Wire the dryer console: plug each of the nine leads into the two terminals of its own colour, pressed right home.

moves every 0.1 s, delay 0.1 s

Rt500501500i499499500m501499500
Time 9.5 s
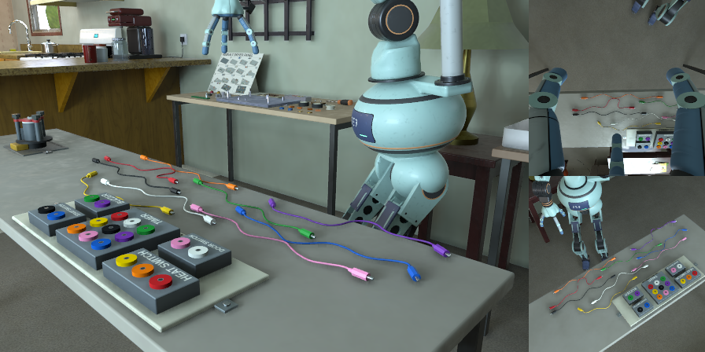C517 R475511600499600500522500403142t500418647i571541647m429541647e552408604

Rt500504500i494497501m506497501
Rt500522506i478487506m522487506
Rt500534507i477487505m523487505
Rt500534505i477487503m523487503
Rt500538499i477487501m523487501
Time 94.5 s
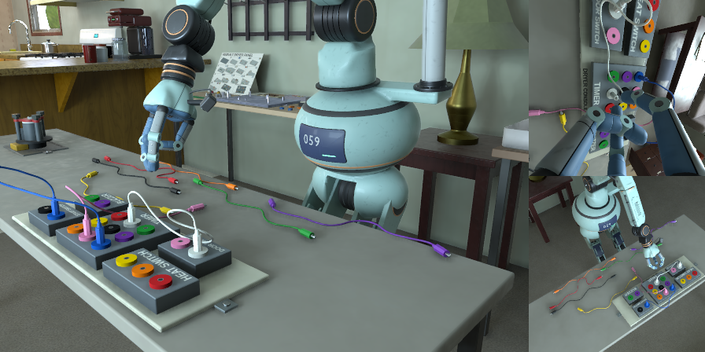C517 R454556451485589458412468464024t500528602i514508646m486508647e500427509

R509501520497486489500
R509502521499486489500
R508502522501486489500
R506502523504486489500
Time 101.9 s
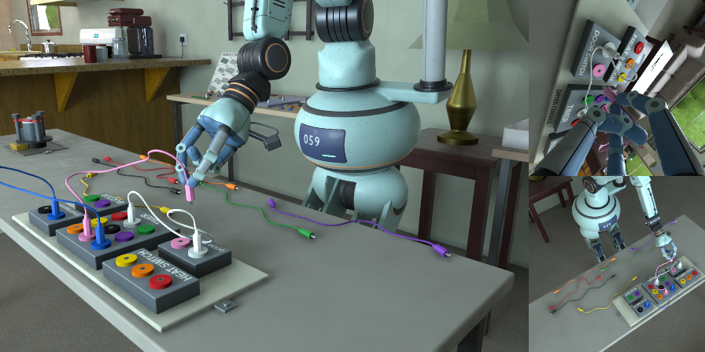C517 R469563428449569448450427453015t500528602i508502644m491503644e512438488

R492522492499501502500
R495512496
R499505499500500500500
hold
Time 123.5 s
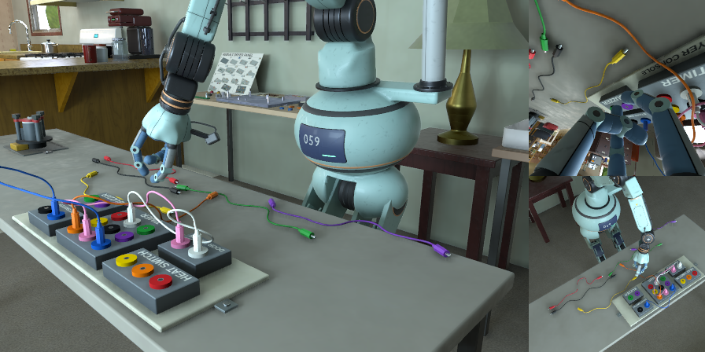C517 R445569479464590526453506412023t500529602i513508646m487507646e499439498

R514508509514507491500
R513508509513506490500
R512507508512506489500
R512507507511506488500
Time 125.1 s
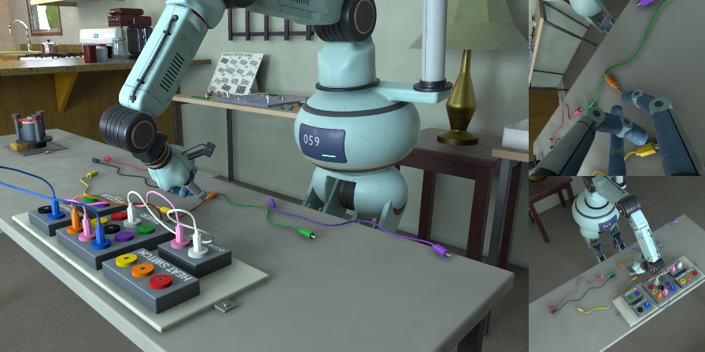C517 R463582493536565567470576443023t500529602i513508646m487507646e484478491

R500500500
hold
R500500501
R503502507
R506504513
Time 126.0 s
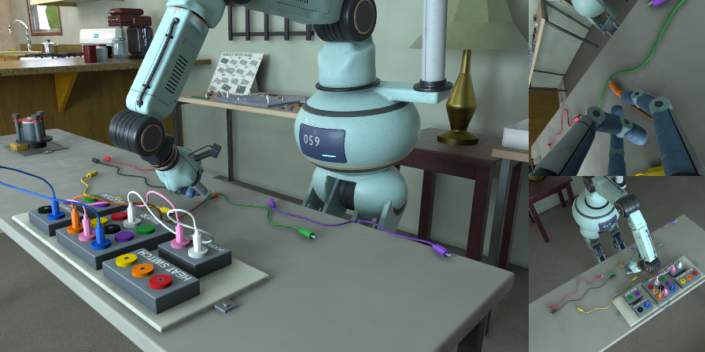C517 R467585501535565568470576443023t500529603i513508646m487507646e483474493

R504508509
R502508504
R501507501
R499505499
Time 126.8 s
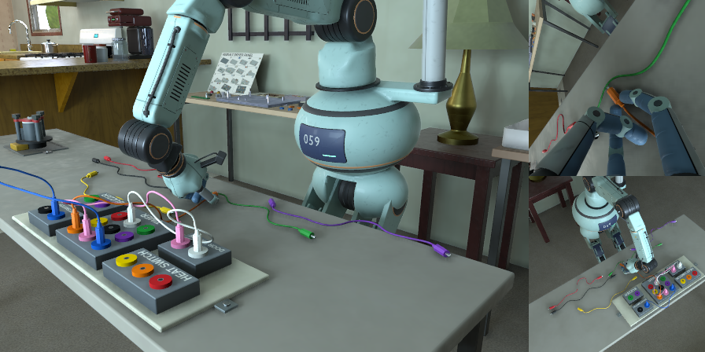C517 R468589503535564568470576443022t500529603i513505646m487505646e482477493

Ri489500499m509500499
Rt500500499i481494489m519493489
Ri482494489m519493489
Ri486496492m515496491
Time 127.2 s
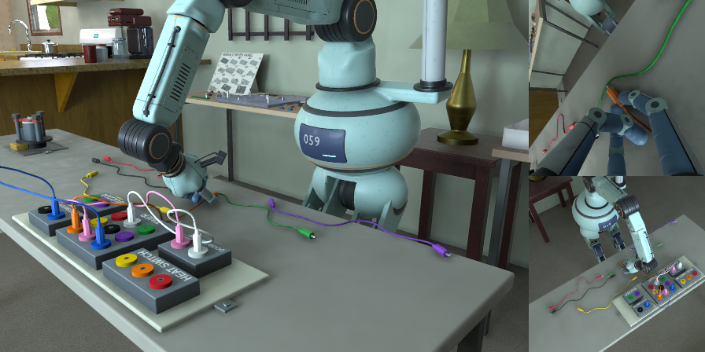C517 R468589503535565568470576443016t500529602i509503645m491503645e482477493

Rt500500501i488500495m513499494
Rm513500494
hold
hold
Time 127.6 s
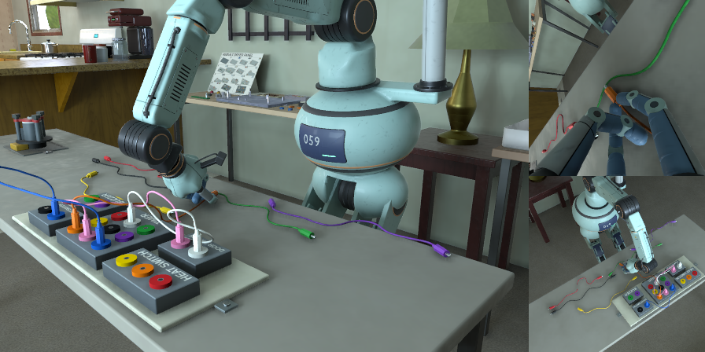C517 R468589503535565568470576443016t500529603i509503645m491503645e482477493

hold
hold
hold
R500484497496500501500
R500468495492500503500
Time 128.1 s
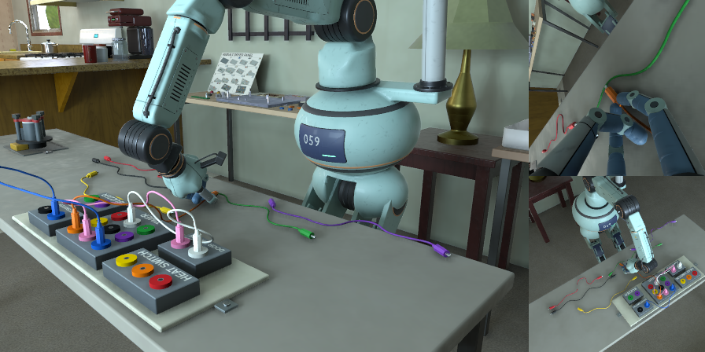C517 R467587502535566566470575441016t500529603i509503645m491503645e483473493

R500458493488500504500
R501457491485501505500
R502457487483501505500
R503459482483501506500
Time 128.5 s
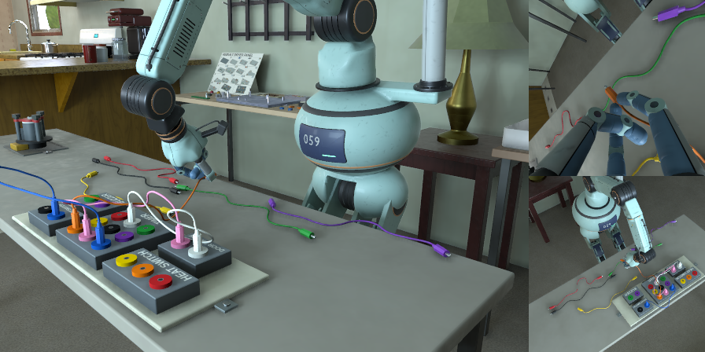C517 R468571499530579553465561429016t500529603i509503645m491503645e489448500

R505463476483501506500
R507468472484501506500
R508474468484501506500
R509478464484502507500
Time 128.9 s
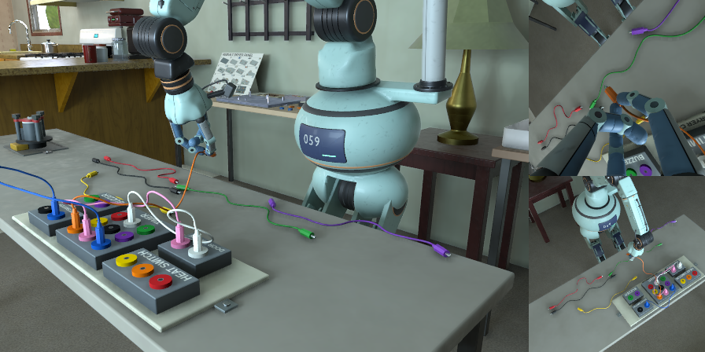C517 R470556487522593531459537417016t500529603i509503645m491503645e499430506

R509483461484502507500
R509486459483502507500
R507489458484502508500
R505491457484502508500
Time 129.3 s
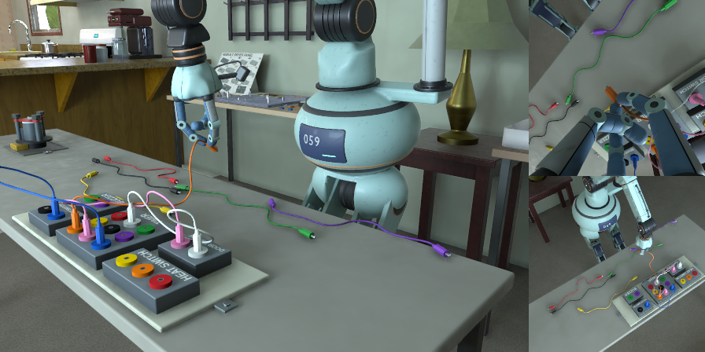C517 R473548467509599504454508412016t500529603i509503645m491503645e507423508

R502492456484502508500
R500494456483503508500
R497496455483503508500
R494498455484503509500
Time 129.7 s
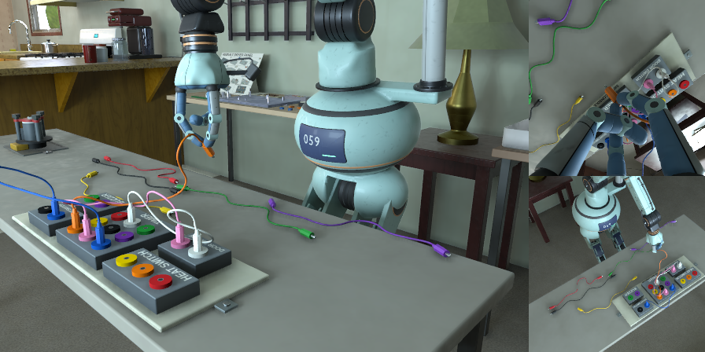C517 R473545447497598480451481415016t500529603i509503645m491503645e511421507

R492500454485503509500
R491502455485504510500
R489506455485505510500
R487512456485505510500
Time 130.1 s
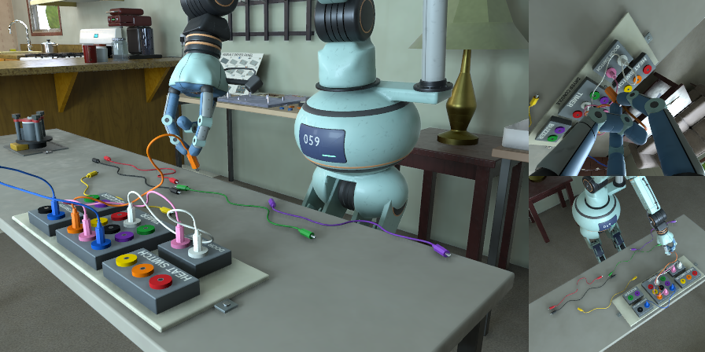C517 R469545429484591462451459423016t500529603i509503645m491503645e512426501

R485521457486506511500
R485529460488506512500
R485535465491506511500
R485540472493506509500
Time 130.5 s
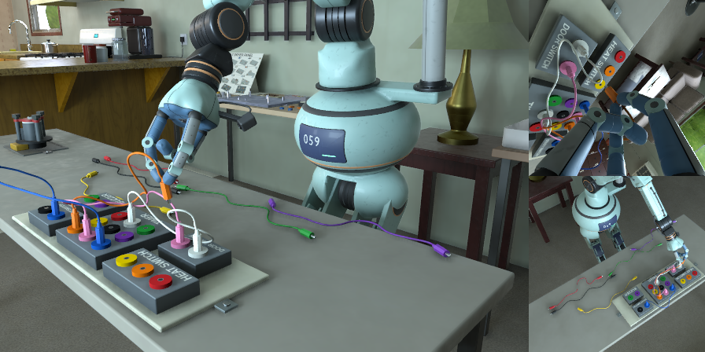C517 R462555411466579449453439437016t500529603i509503645m491503645e509440489

R488536481496504506500
R491529488
R495516494
hold
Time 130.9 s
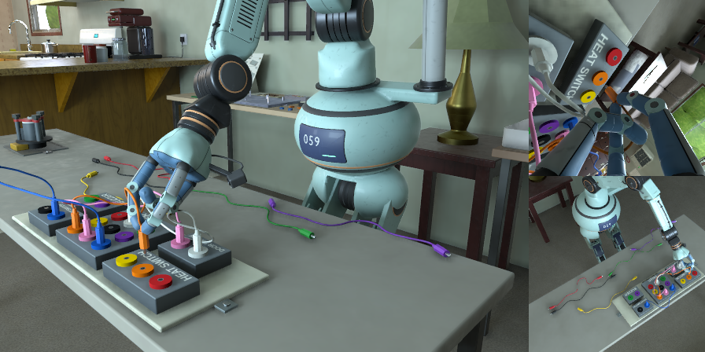C517 R457568403458574447455433442016t500529603i509503645m491503645e507452482

hold
hold
R500504501499501499500
R500507502499502498500
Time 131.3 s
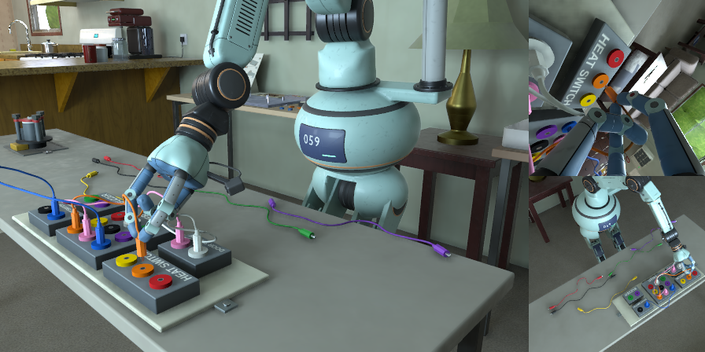C517 R457569403458574447455432442016t500529603i509503645m491503645e507453482

R500507501499502499500
R500506500
R500506500
R500506501
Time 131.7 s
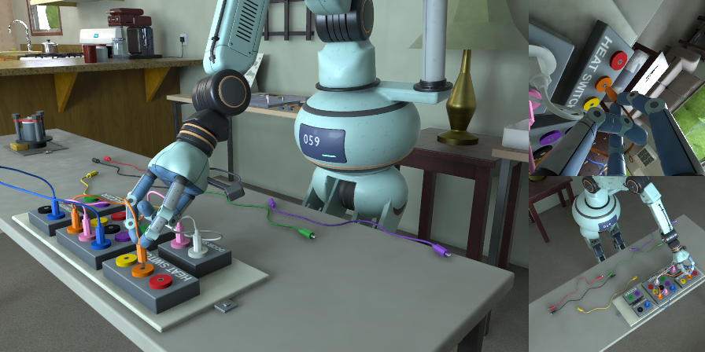C517 R457572403458574447453432444016t500529603i509503645m491503645e506455481

R501506501
R501506501
R501504500
hold
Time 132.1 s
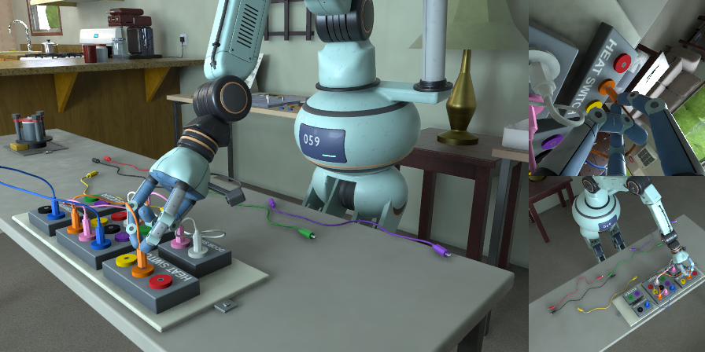C517 R457573404458573446453432444016t500529603i509504645m491504645e506456481

hold
R500504500
R500506500
R500507501
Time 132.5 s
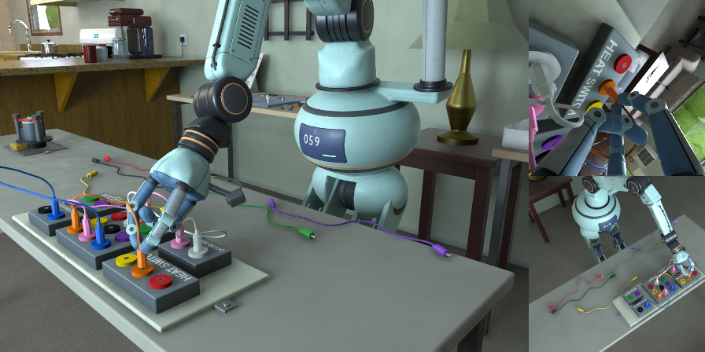C517 R457574404458573446453432444016t500529603i509505645m491505645e506456481

R501507501
R501507501
R502508501t500500499
hold
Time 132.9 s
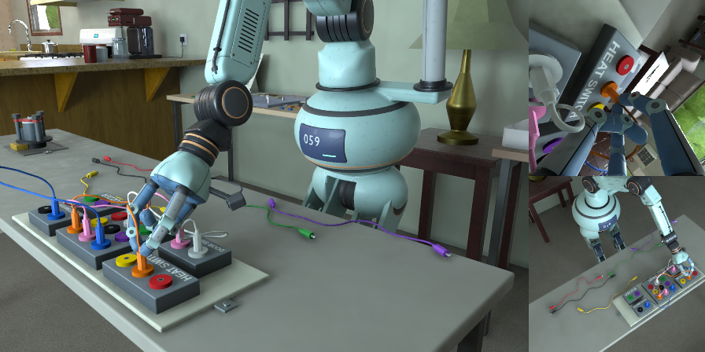C517 R457575404458573446453431445018t500529603i509507646m491507645e506457480

R501507501
hold
hold
R500501499
R499497498
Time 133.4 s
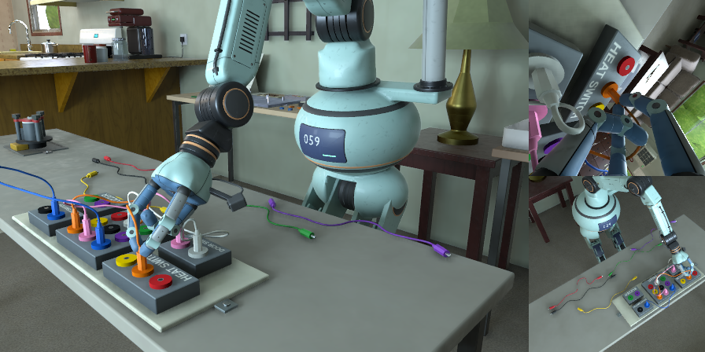C517 R458575404458573446453432444018t500529602i509507646m491507645e506457480

R499497499
hold
Rt500500501
R500499500t500499500
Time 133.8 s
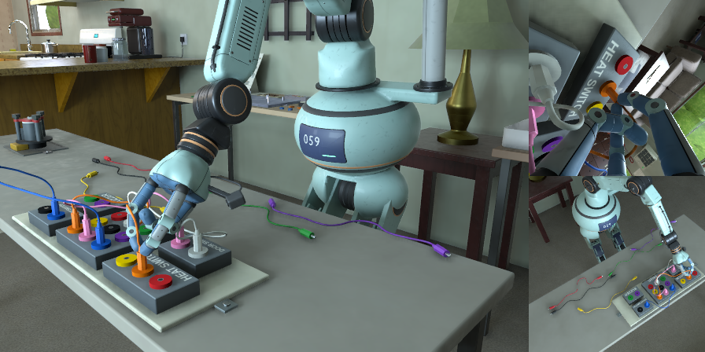C517 R457574403458574447452432444016t500529602i509505645m491505645e506456481

Rt500499499i506503500m495503500
Ri509506499m490506499
Ri509506499m491506499
Ri506504500
Rt500501501i500500502m500500502
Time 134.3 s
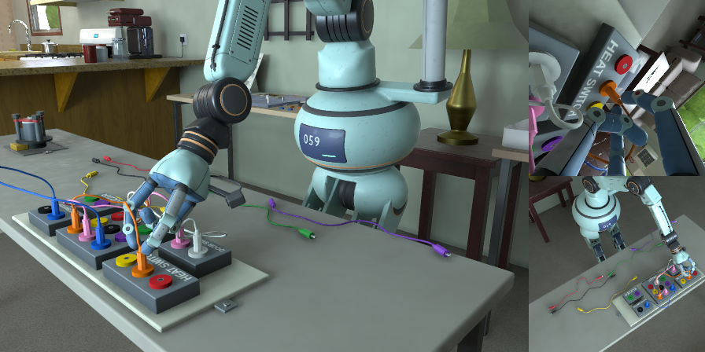C517 R457574403458574447453432444029t500528601i517510644m483510644e506456481

Ri497498502m503498503
hold
hold
Ri498499500m502499500
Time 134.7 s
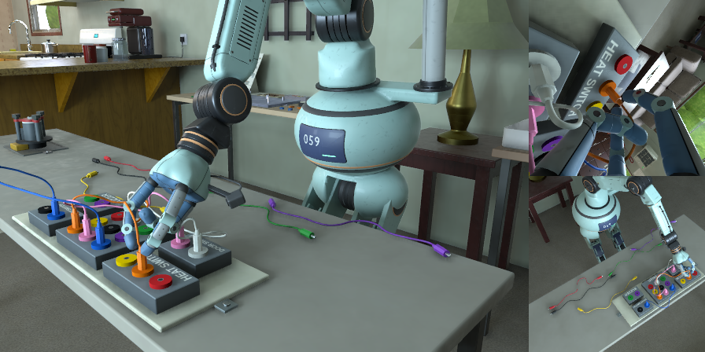C517 R457574403458574447453432444025t500529602i515508646m486508647e506456481

hold
hold
R507488509
R514476519501500499500
R518470528502503495500
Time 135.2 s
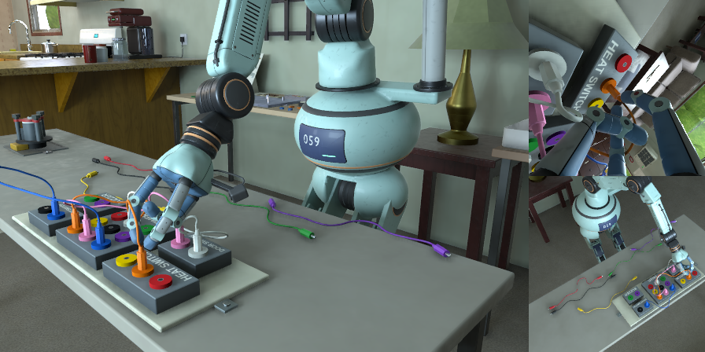C517 R460569407459574447452433444024t500529602i513508646m487508647e508450483

R518472533502506491500
R515477532502509488500
R511484530503510485500
R509489529503511484500
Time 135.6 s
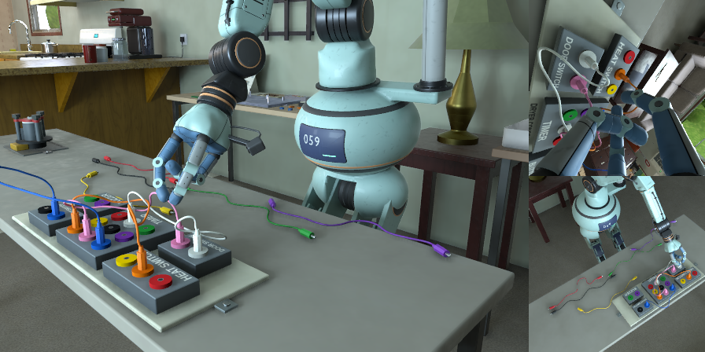C517 R467559421466582453436443448024t500529602i513508646m487508647e511435492

R507492530503511484500
R506495530503511484500
R505497530503511485500
R504498531504512485500
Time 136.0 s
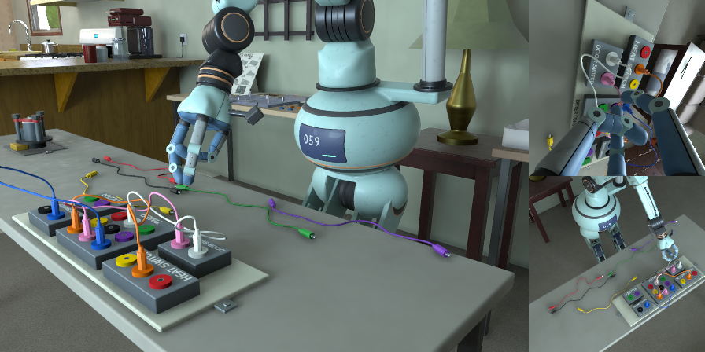C517 R471556435480590462415465461024t500529602i513508646m487508647e510428499

R503500531504512486500
R501502531504512486500
R500502530504512486500
R496503530504512486500
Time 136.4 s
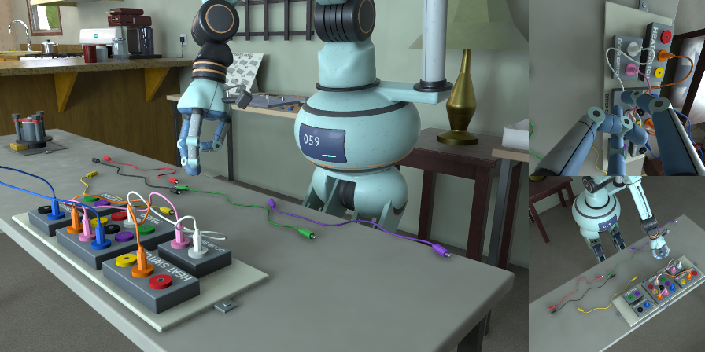C517 R472556447492595469405483474024t500529602i513508646m487508647e507425505

R493504529504512486500
R490505528503512486500
R488506528503512486500
R486508527502512486500
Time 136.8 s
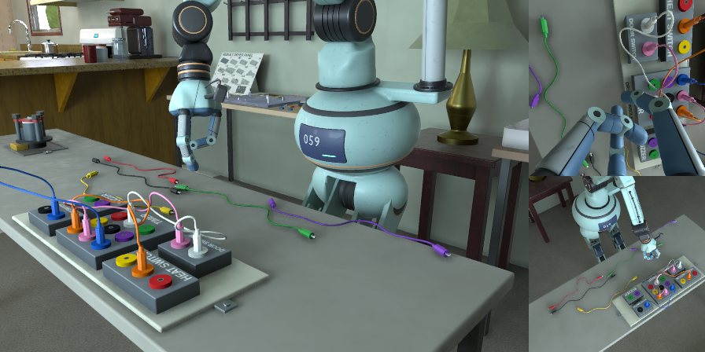C517 R468559462509596474400508494024t500529602i513508646m487508647e501427509

R483508525502511486500
R480509524501511486500
R478509523501512486500
R478510521501512486500
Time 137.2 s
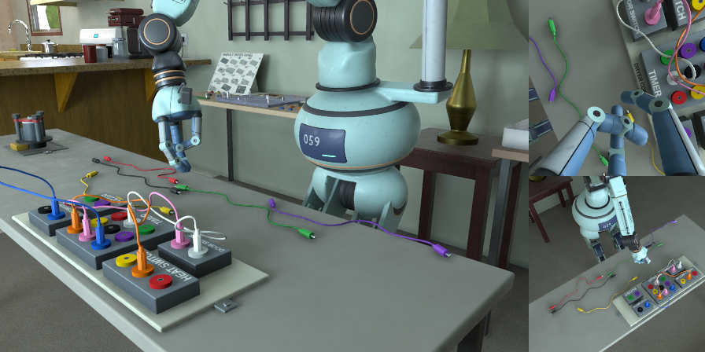C517 R459563472525593472405529512024t500529602i513508646m487508647e490433514

R477510521500512486500
R476511521499512485500
R475511520499511486500
R475511520500511486500
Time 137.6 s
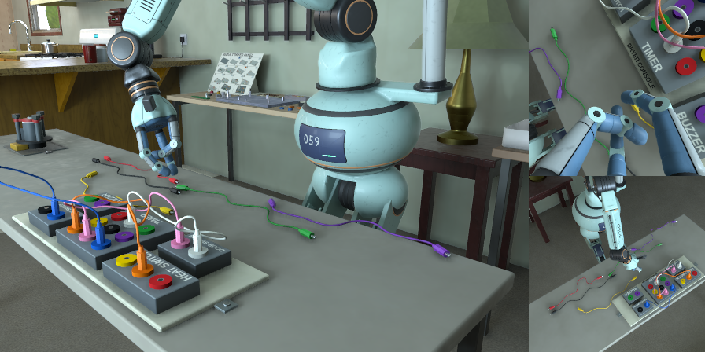C517 R451567480537586466415547526024t500529602i513508646m487508647e478444520

R476512521499511485500
R476513522499511485500
R476515521499511486500
R478519519498511486500
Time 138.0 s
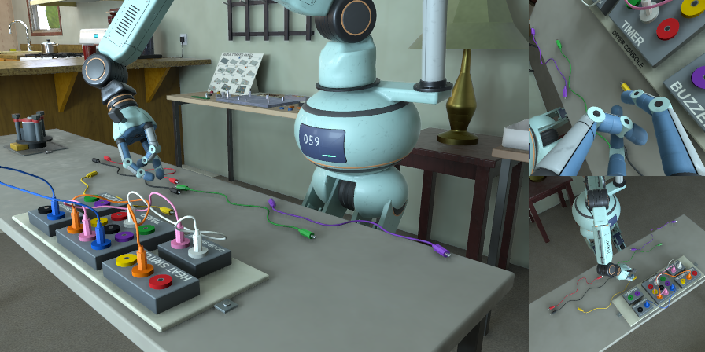C517 R440572489549576458433564538024t500529602i513508646m487508647e467460528

R482523515498510486500
R493523506498507488500
R503521498499505492500
R504513496499503496500
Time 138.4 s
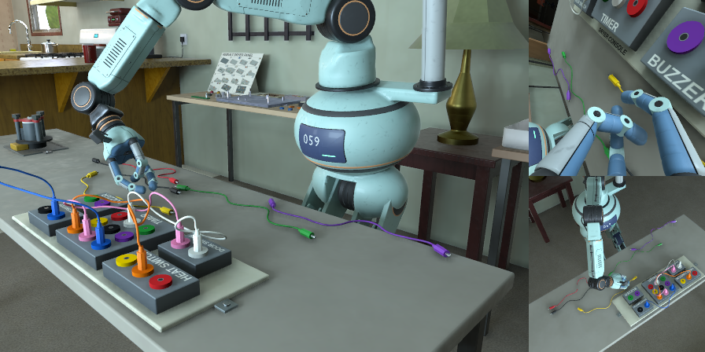C517 R437581493557565450450576543024t500529602i513508646m487508647e461478533

hold
hold
hold
R510504492
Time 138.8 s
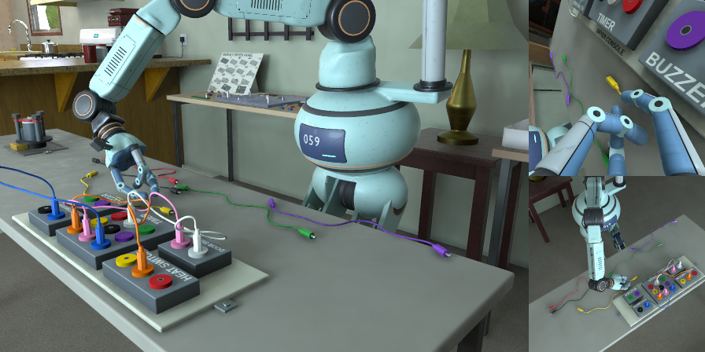C517 R437582492557565449451576542024t500529602i513508646m487508647e461479533

R519507485501499500500
R518508485
R513509489500500500500
R508509493
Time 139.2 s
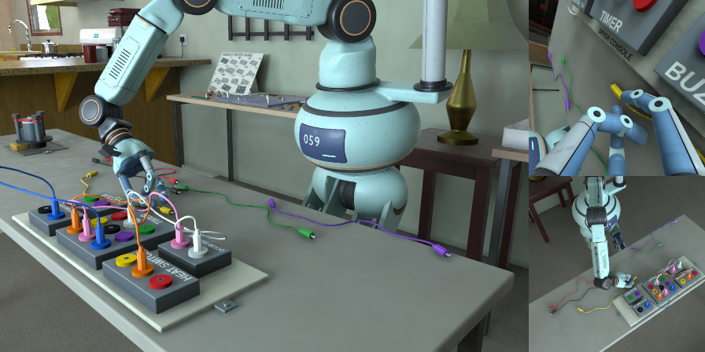C517 R444586486557565450451576543024t500529602i513508646m487508647e462478528

R503507497
R500506500
R499505501
R499503501
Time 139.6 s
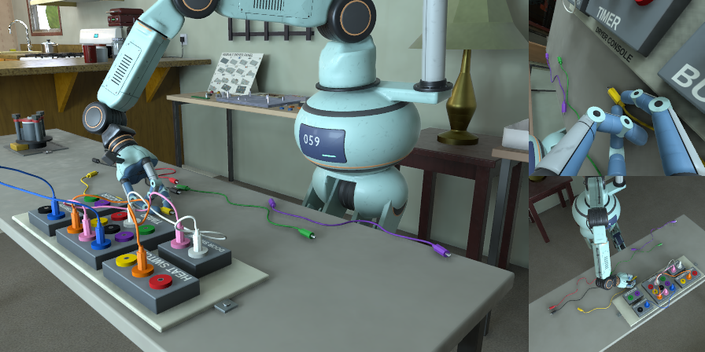C517 R445588486557565450451576542022t500529602i513506646m487506646e462480528

Ri500503501m500503501
Ri501505501m500505501
Ri501508502m500508501
Ri491500499m509500499
Ri480493489m520493489
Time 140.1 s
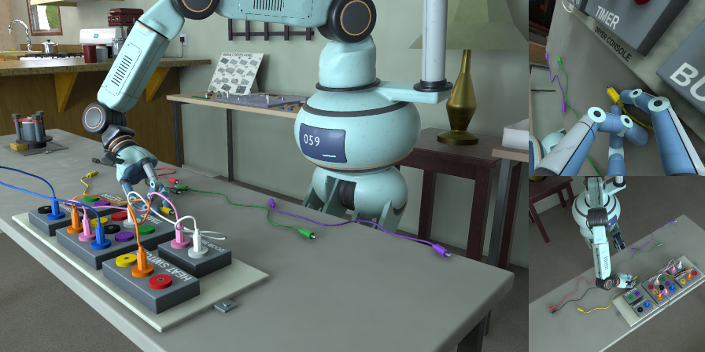C517 R445588485557565450451576542021t500529602i512506646m488506646e462480528

Ri482493489
Ri486496491m514496491
Ri487500493m513499493
Ri487501494m513500494
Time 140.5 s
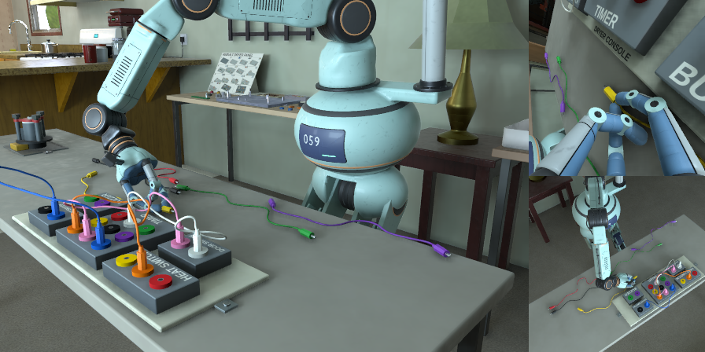C517 R445589486557565450451576542015t500529602i509502644m492502644e462480528

Rt500500499
hold
hold
hold
R500487499502498504500
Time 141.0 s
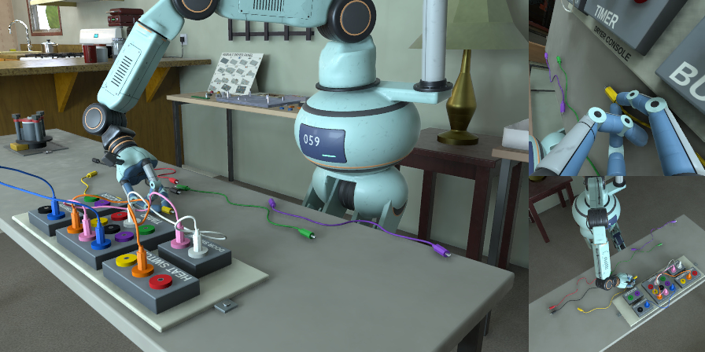C517 R445589486557565450451576543015t500529601i509503644m492503644e462480528

R500475499503495509500
R500471498504493513500
R501473498505492515500
R500473497506491515500
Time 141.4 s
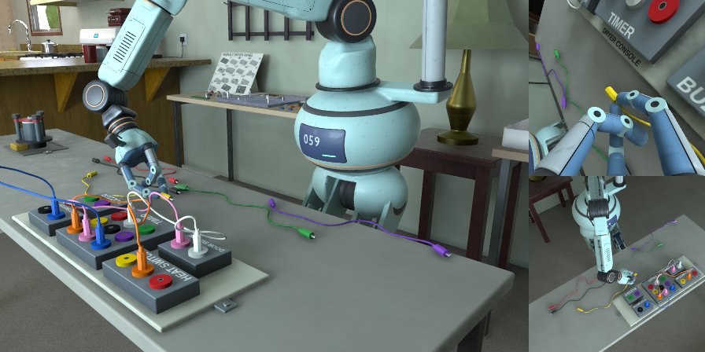C517 R445578485549577459435563541015t500529601i509503644m492503644e467462525

R500475498505491515500
R500475498504491516500
R500475497504490516500
R500476496504490515500
